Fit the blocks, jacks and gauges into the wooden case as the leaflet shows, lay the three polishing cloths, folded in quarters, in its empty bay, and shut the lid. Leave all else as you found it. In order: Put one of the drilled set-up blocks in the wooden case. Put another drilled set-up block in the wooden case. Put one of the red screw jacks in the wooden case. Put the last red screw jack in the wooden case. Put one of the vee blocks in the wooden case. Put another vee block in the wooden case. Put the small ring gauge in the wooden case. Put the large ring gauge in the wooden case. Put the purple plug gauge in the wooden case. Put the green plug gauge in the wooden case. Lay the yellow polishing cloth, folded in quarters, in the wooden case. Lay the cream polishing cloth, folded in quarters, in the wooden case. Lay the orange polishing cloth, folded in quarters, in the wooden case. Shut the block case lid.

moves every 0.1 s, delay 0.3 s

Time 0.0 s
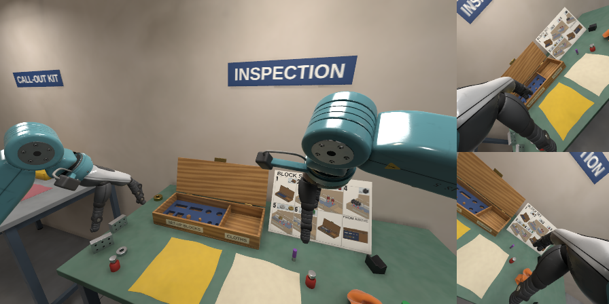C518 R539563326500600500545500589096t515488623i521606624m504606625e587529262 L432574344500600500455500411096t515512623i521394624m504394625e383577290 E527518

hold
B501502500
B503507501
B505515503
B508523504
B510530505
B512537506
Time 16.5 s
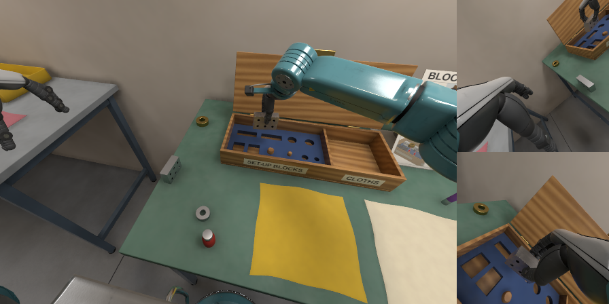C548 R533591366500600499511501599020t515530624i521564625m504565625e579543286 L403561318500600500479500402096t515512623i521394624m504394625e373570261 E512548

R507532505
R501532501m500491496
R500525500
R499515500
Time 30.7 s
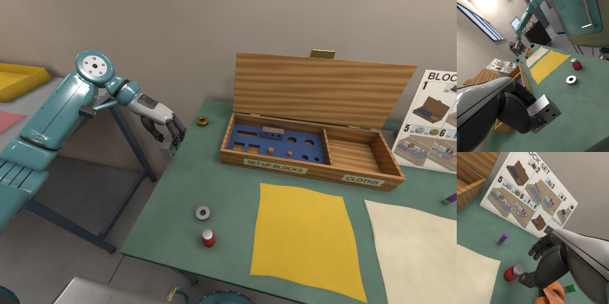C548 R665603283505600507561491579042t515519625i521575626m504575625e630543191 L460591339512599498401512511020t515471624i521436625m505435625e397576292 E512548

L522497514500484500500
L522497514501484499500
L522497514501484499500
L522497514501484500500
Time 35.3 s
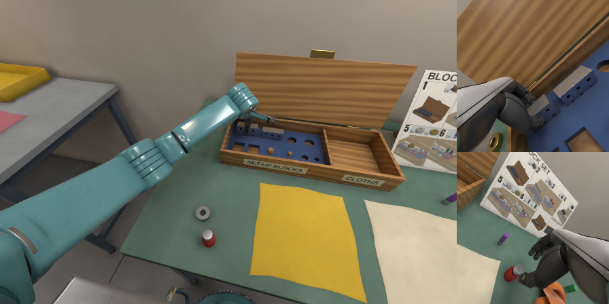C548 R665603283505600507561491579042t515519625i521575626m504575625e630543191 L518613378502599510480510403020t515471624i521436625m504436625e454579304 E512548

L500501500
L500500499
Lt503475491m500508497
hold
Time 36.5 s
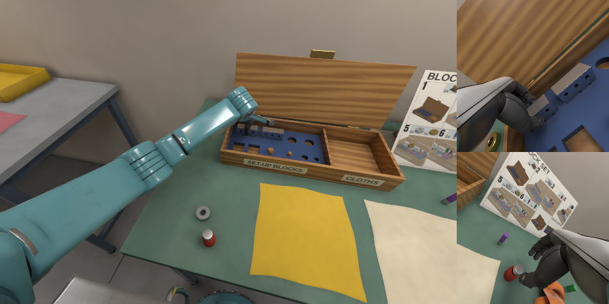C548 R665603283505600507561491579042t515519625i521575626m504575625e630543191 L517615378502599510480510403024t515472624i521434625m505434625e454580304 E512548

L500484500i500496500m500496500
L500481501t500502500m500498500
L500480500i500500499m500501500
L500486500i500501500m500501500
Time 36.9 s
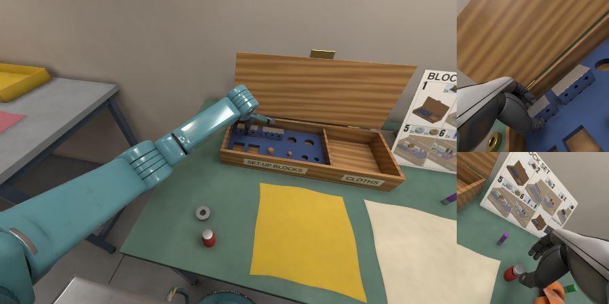C548 R665603283505600507561491579042t515519625i521575626m504575625e630543191 L518612378502599510480510403031t515476624i521431626m504430625e454578305 E512548

hold
hold
hold
L500499500
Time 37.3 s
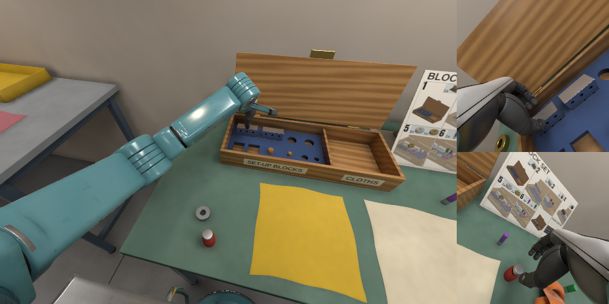C548 R665603283505600507561491579042t515519625i521575626m504575625e630543191 L518606378502599510480510403033t515477624i521430625m504430625e454576306 E512548

hold
L500497499t500505500i500495500m500495500
L499494496
R500501500 L498487492e494497503
R500502500 L497479487499500500500e492496504
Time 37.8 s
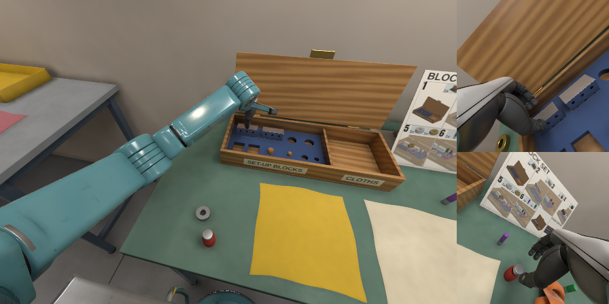C548 R665603283505600507561491579042t515519625i521575626m504575625e630543191 L517605378502599510480510403033t515477624i521430626m504429625e454576306 E512548

R500503501 L491476481499502500500e485499503
R500504501 L482478474499506500500
R500504501499500501500 L473484470499510501500
R500503501 L468491469499513501500
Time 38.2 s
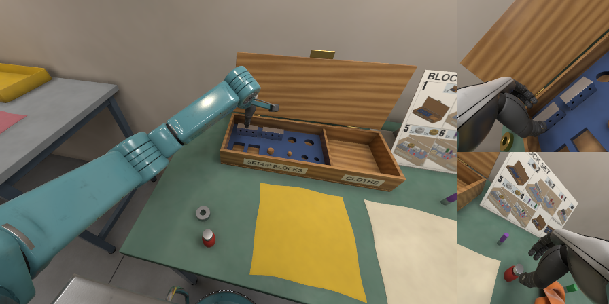C548 R665603283505600507561491579042t515519625i521575626m504575625e630543191 L516599373503600510479510403042t515482624i521425626m504425625e450575307 E512548

R501503501 L466497469499515500500
R501504501 L464499470499516500500
R500504501 L464499470498516501500
R500504501499500500500 L464500469498515501500
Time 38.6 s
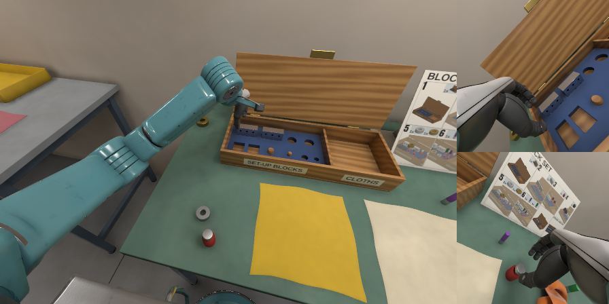C548 R665605284504600506561493579042t515519625i521575626m504575625e630543192 L507593363503600509467510406042t515482624i521425626m504425625e438579306 E512548

R500504500 L464500469499515501500
R500503500 L464500470499516500500
R500503500 L464499470498516500500
R500504500 L464500469498515501500
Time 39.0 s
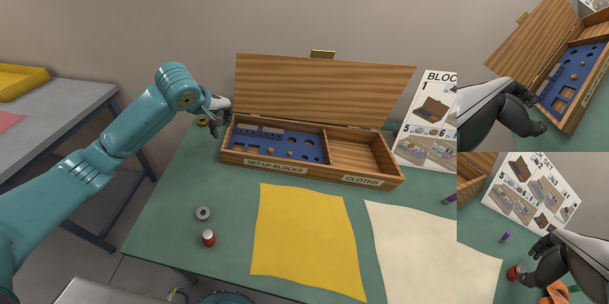C548 R666607284504600505561493579042t515519625i521575626m504575625e630543194 L490592348505600507445509417042t515482624i521425626m504425625e414583298 E512548

R500504500500500501500 L465500470499515501500
R500504500 L465499470499516500500
R500504500 L464499469499516500500
R500504500 L464500469499515501500
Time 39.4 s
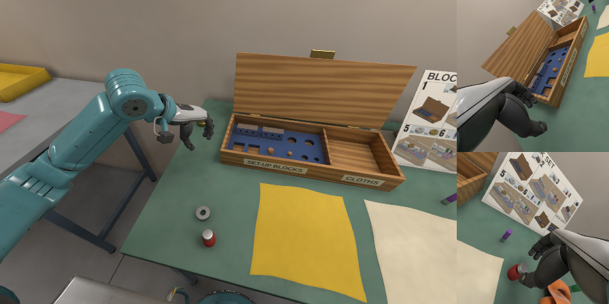C548 R666608284504600505561494579042t515519625i521575626m504575625e630543194 L475592335505600505428508431042t515482624i521425626m504425625e396581287 E512548

R501504500 L466500471499514501500
R501503500 L469499474499513500500
R500503501 L472499476499513500500e474471467
R500503501 L473499476499513500500e486492469
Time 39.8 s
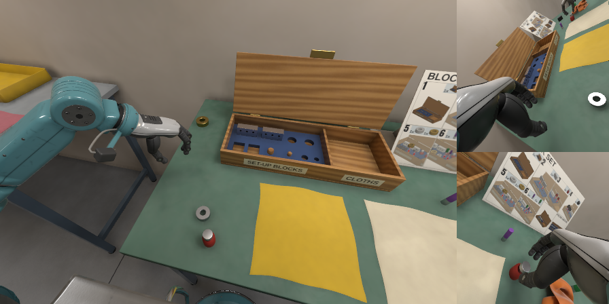C548 R666610284503600505561494579042t515519625i521575626m504575625e631544195 L460592322506600504414507449042t515482624i521425626m504425625e378572272 E512548

R500503500 L471500475499513501500e496516469
R500503500 L467500473499513501500
R500504500 L465500471499514501500
R500504500 L465502470499515501500
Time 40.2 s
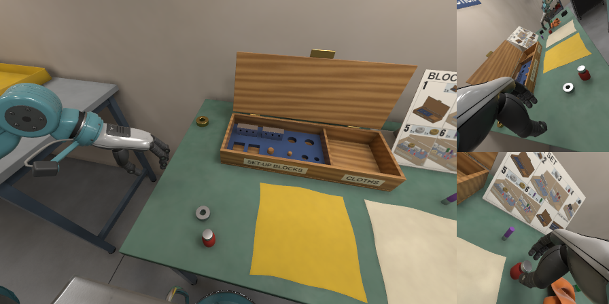C548 R666611284503600505561494579042t515519625i521575626m504575625e631544195 L448591311506600502406507466042t515482624i521425626m504425625e371568258 E512548

R500504500499500500500 L466507471499515501500e505517469
R499504500 L473514477499512501500
R499503500 L485521487499506501500
R500502500 L494522495499502501500
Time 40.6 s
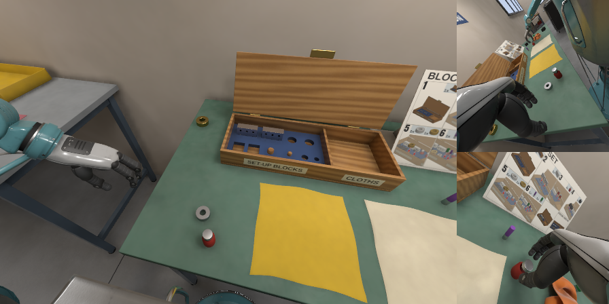C548 R666613284503600505561494579042t515519625i521575626m504575625e631544195 L434592299506600501401506486042t515482624i521425626m504425625e373579244 E512548

R501501500 L498516499
L500508500
L500503501
hold
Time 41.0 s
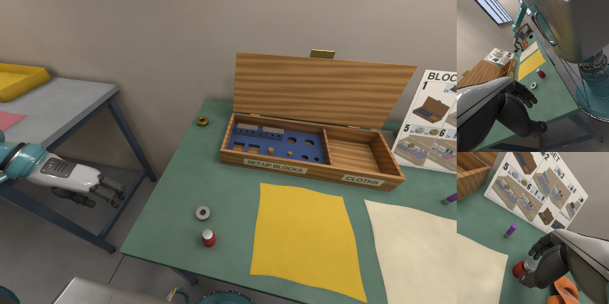C548 R666614284503600504561495579042t515519625i521575626m504575625e631544196 L428600294505600500400505495042t515482624i521425626m504425625e376583238 E512548

L500500500
Rt500503500i500499500m500499500
Rt500509500i500493500m500494500
Rt500514500i500488500m500488500
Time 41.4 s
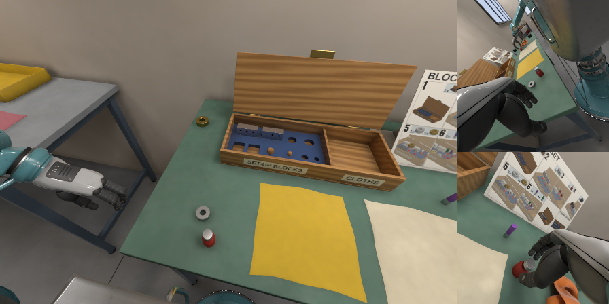C548 R666614284503600504561495579041t515519625i521575626m504575625e631544196 L428601294505600500400505495042t515482624i521425626m504425625e376583238 E512548

Rt500509500i500487500m500488500
Rt500506500i500494500m500495500
Rt500501499m500498499
Rt501510497i500495498m500499499
Rt502516494i499490496m500496498
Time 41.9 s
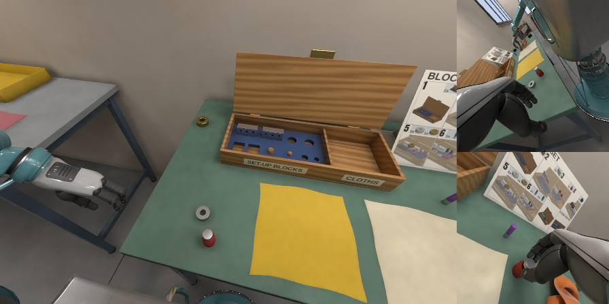C548 R666614284503600504561495579019t515530625i521564626m504564626e631544196 L428601294505600500400505495042t515482624i521425626m504425625e376583238 E512548

Rt502521493i499487495m500494498
R500500500t502521493i499486495m500493498
hold
Rt502521492i499485495
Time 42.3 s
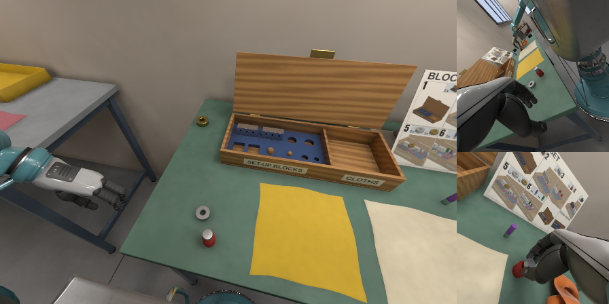C548 R666614284503600504561495579016t515532624i521563625m504564625e631544196 L428601294505600500400505495042t515482624i521425626m504425625e376583238 E512548

Rm500493497
Rt502522492
hold
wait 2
Rt502520493
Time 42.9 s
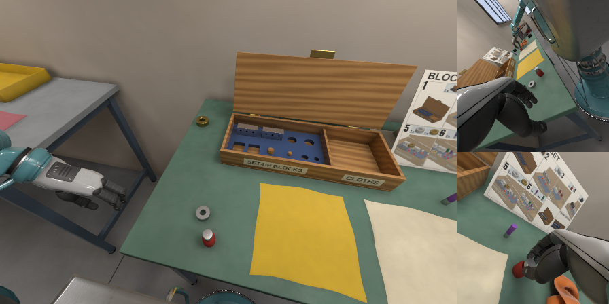C548 R666614284503600504561495579015t515533624i520563625m504563625e631544196 L428601294505600500400505495042t515482624i521425626m504425625e376583238 E512548

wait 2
R500495500
R500489500
R499480500
R499473500
R500464500
R499459501
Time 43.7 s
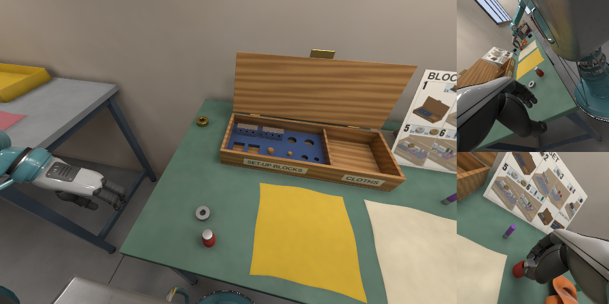C548 R666611284503600504561495579015t515532624i520563625m504563625e630543195 L428601294505600500400505495042t515482624i521425626m504425625e376583237 E512548

R492461507500498500500
R485467513500497500500
R477479521500496500500
R471490526500496500500
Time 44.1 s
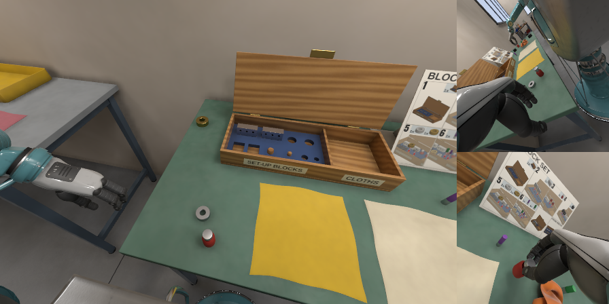C548 R665598284503600504561494579015t515532624i520563625m504563625e630542193 L428601294505600500400505495042t515482624i521425626m504425625e376583238 E512548

R468497528500496500500t501519493i500486495m501494497
R468499528500495500500
R468499528500495500500
R469499528500495500500t502520493
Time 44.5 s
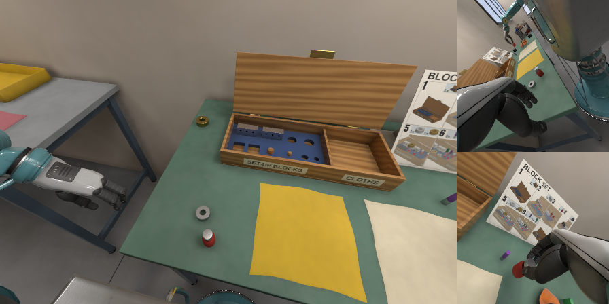C548 R655589293503600505556494583015t515532624i520563625m504563625e632542199 L428601294505600500400505495042t515482624i521425626m504425625e376583238 E512548

R468499527500495500500t502521492i499485495
R468499527500495500500
R468498528500495500500e501497529
R468499528501495500500
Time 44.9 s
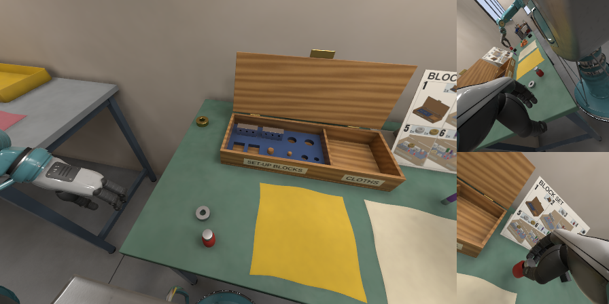C548 R642589305503600504550495587015t514532624i521562625m504563625e633543210 L428601294505600500400505495042t515482624i521425626m504425625e376583238 E512548

R469498528501495500500
R468499527500495501500
R468498528500495500500
R468499528500495500500
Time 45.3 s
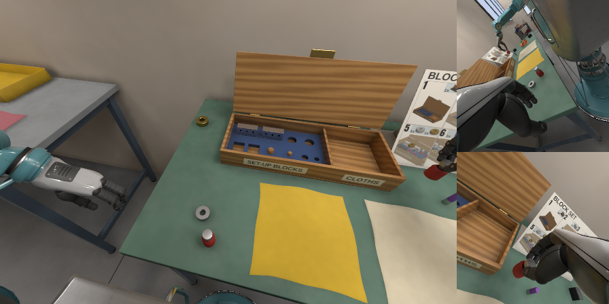C548 R628588317503600505543494590015t513533624i521562625m504564625e632542222 L428601294505600500400505495042t515482624i521425626m504425625e376583237 E512548

R468499528500495500500
R468499527500495500500
R469499527501495500500t504521493
R469499528501495500500
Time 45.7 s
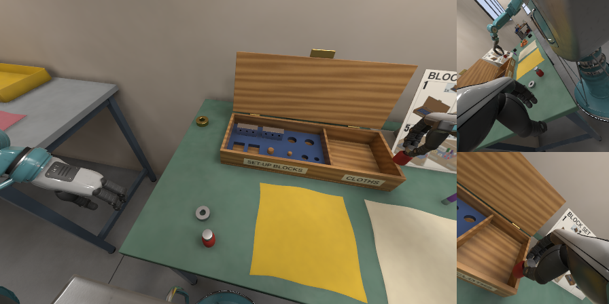C548 R614588329502600505537495593015t513533624i521562625m504564625e629542237 L428601294505600500400505495042t515482624i521425626m504425625e376583238 E512548

R468498528500495500500
R468498528500495500500
R468498527501495500500
R468499527501495500500t503520493i499486495
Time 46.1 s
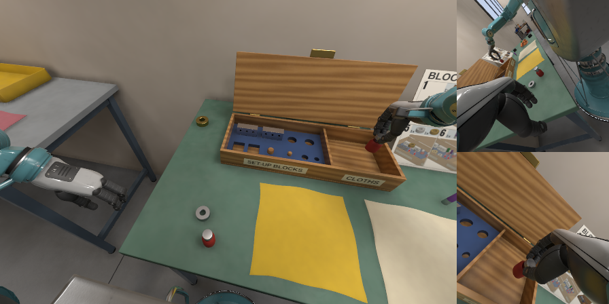C548 R601588341502600505530495595015t514532624i521562625m504563625e624542250 L428601294505600500400505495042t515482624i521425626m504425625e376583238 E512548

R468499528500495500500
R468500528500495500500
R469503527501496500500
R472510524501496500500t503519494m500494498
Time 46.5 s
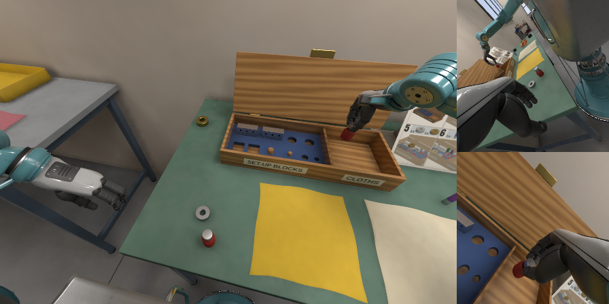C548 R587588353501600505523495597016t514532624i521562625m504563625e615542263 L428601294505600500400505495042t515482624i521425626m504425625e376583238 E512548

R482523516
R491533508
R497533502501499500500
R499526500t503518494i499487496
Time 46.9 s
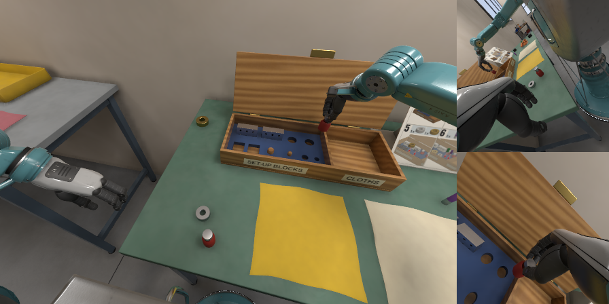C548 R575591364501600505516495599016t514532624i521562625m504563625e605545273 L428601294505600500400505495042t515482624i521425626m504425625e376583238 E512548

R501518500i499488496
R500511500
R500504500t503517494
hold
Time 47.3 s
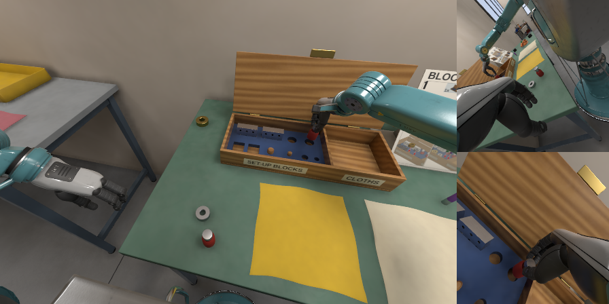C548 R574604365501600506515494599016t514532624i521562625m504563625e604550273 L428601294505600500400505495042t515482624i521425626m504425625e376583238 E512548

hold
hold
R500500500
R500501500
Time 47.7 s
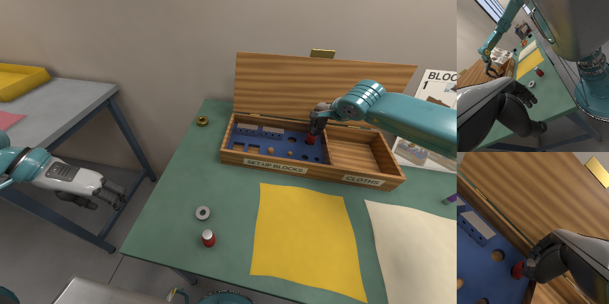C548 R574606365501600506515494599016t515532624i521562625m504563625e603551273 L428601294505600500400505495042t515482624i521425626m504425625e376583238 E512548

R500503500
R500504500
R500504499
R500504499
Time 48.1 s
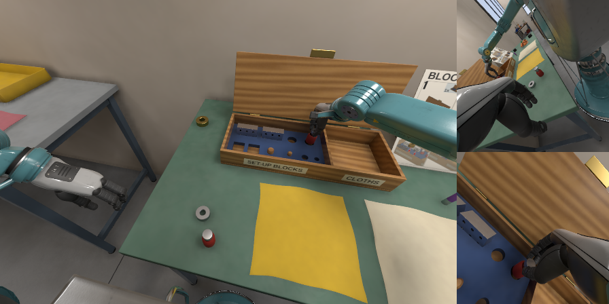C548 R574607365501600506515494599016t515532624i521562625m504563625e603552273 L428601294505600500400505495042t515482624i521425626m504425625e376583238 E512548

R500504500
R500504500
R500504500
R500504500
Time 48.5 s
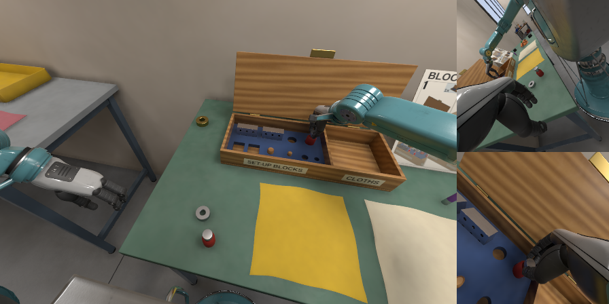C548 R574609365501600506515494599016t515532624i521562625m504563625e603553273 L428601294505600500400505495042t515482624i521425626m504425625e376583238 E512548

R500505500
R500505500
R500503500
R500502499
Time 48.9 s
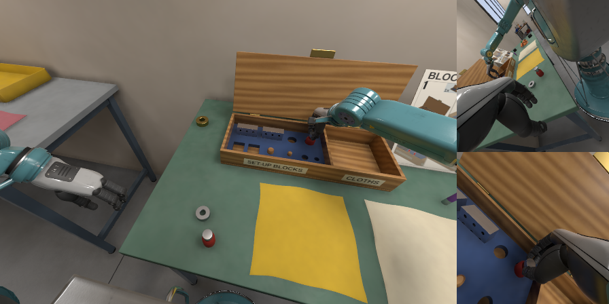C548 R574611365501600506515494599016t515532624i521562625m504563625e603554273 L428601294505600500400505495042t515482624i521425626m504425625e376583238 E512548

Rt502518494i500487495
hold
hold
R500499500t502519493i499486495
hold
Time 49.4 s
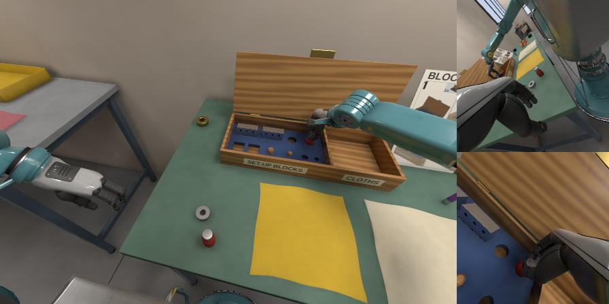C548 R574612365501600506515494599016t515532624i521562625m504563625e603554273 L428601294505600500400505495042t515482624i521425626m504425625e376583238 E512548

hold
hold
R500501500t501512497i499492498m500496499
Rt500502500i500499500m500499500
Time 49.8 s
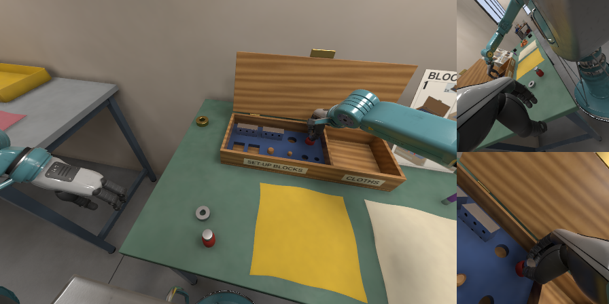C548 R574612365501600506515494599016t514532624i521563625m504563625e603554273 L428601294505600500400505495042t515482624i521425626m504425625e376583238 E512548

R500502499t500499500i500501500m500501500
Rt500499500i500501500m500502500
Rt500498500i500502500m500502500
Rt500498500i500502500m500502500
Rt501494500i500505500m500505500
Ri500505500
Ri500503500m500502500
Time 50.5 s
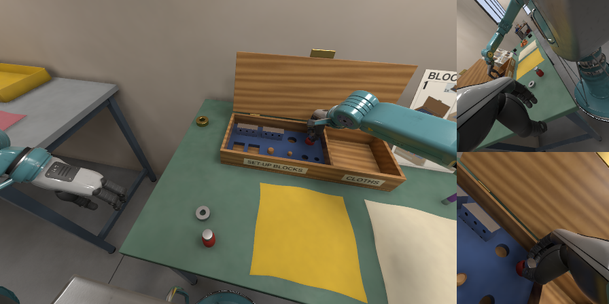C548 R574612365501600506515494599021t514530624i521565626m504566625e603554273 L428601294505600500400505495042t515482624i521425626m504425625e376583238 E512548

hold
hold
hold
R500498499
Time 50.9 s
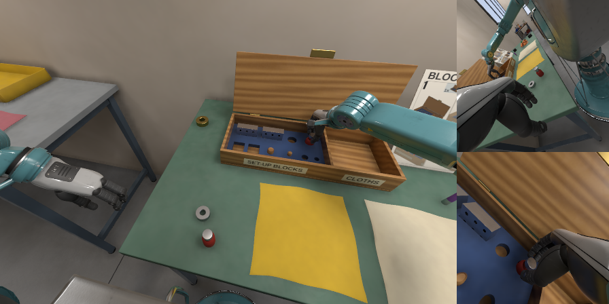C548 R574612365501600506515494599030t515524624i521570626m504569625e603554273 L428601294505600500400505495042t515482624i521425626m504425625e376583238 E512548

R500496499m500501500
R500493500
R500489500
R500484500
R500479500
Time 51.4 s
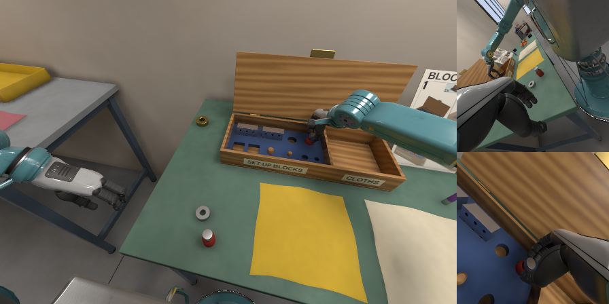C548 R574611365501600506515494599031t515524624i521570626m504570625e603553273 L428601294505600500400505495042t515482624i521425626m504425625e376583238 E512548

R500480501
R500489500
hold
hold
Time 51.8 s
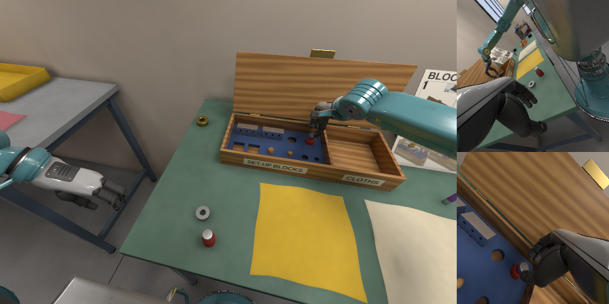C548 R574603365501600506515494599031t515524624i521570626m504570625e604550273 L428601294505600500400505495042t515482624i521425626m504425625e376583238 E512548

R500496497t500498500i500501500m500501500
R499491494t500493500i500507500m500507500
R498484489t500487500i500512500m500512500
R497479484499500500500t500484500i500516500m500516500
R498477475499499500500t500486500i500513500m500513500
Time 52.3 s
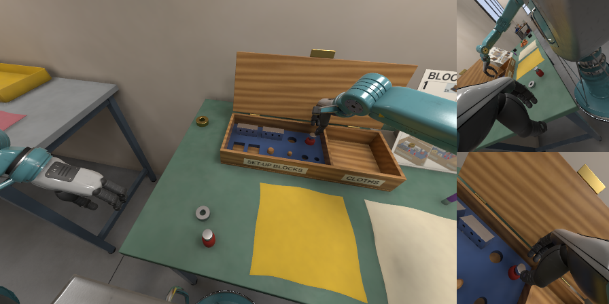C548 R574601364501600506515494599033t515523624i521570626m504571625e605548272 L428601294505600500400505495042t515482624i521425626m504425625e376583237 E512548

R499479467498498500500
R501484461498497500500
R503490458497496500500
R504493457497495500500
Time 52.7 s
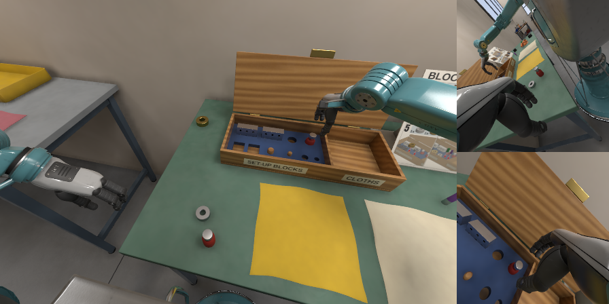C548 R573594357501600506515494599063t515508625i521586626m504586625e610545268 L428601294505600500400505495042t515482624i521425626m504425625e376583237 E512548

R503494458497495500500
R503495464497496500500
R502496472497497501500
R502497481
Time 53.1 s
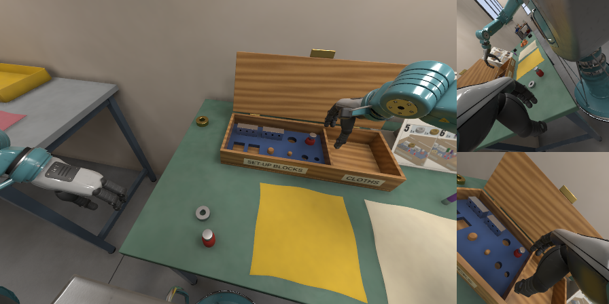C548 R574588337501600503509497600070t515504624i521589626m504589625e621542255 L428601294505600500400505495042t515482624i521425626m504425625e376583238 E512548

R501498488499499500500
R500499495499499500500
R500500499
hold
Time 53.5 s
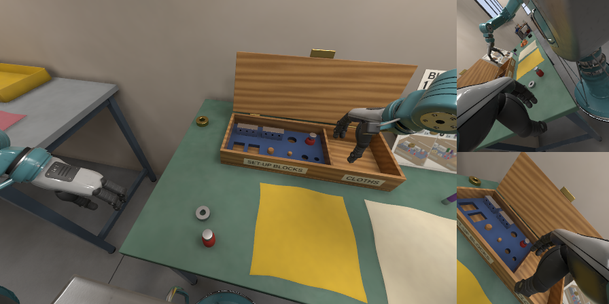C548 R575587327500600500505500600070t515504624i521589626m504589625e625542248 L428601294505600500400505495042t515482624i521425626m504425625e376583238 E512548

hold
B500497500
B500488500
B501475500
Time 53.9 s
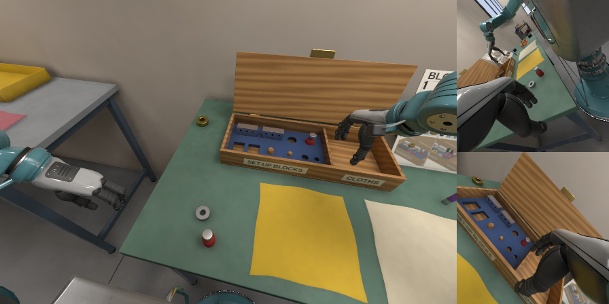C548 R575586326500600500504500600070t515504624i521589626m504589625e625542248 L428601294505600500400505495042t515482624i521425626m504425625e376583238 E512548

B501462501
B501451501
B501444501
B501440501
